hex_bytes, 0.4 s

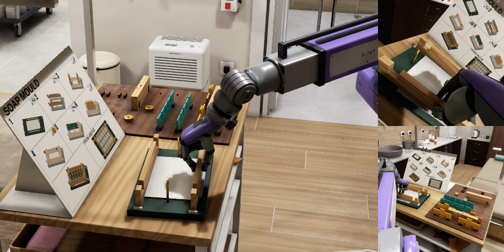R 30 793 1344, 11 99 -2, -99 11 11, 8, tips 14 35 124, 21 58 120, 4 58 121, -8 30 75, -17 31 66. Base. Camera 851, 0 45 89, 100 -1 0

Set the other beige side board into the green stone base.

800800800800800800CE07FA76E80D80888F81D7F786980B801801814800800800800800800
